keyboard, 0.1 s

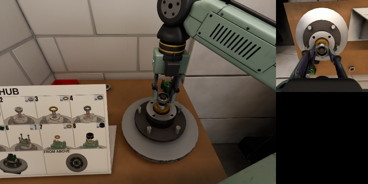R 84 277 316, 0 100 0, -100 0 1, 40. Base. Camera 490, 0 64 76, 100 0 0

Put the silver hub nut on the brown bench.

> a5 r10 w5 e1 x12
